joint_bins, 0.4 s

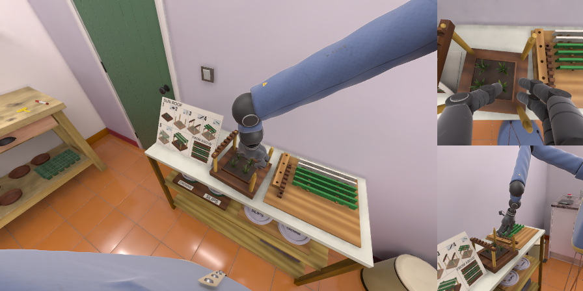R joints 116 -1 -120 121 -64 -12 -57, 628 118 177, 41 -3 -91, -9 -100 -1, 30, tips 0 -27 176, 15 25 178, -15 25 178. Torso joints 748. Base. Camera 129 36 747, 63 33 -71, 46 -89 0

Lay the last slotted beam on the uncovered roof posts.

122 149 108 150 137 101 119 51 128 128 128 128 128 128 128 128 128 128 128 128 128
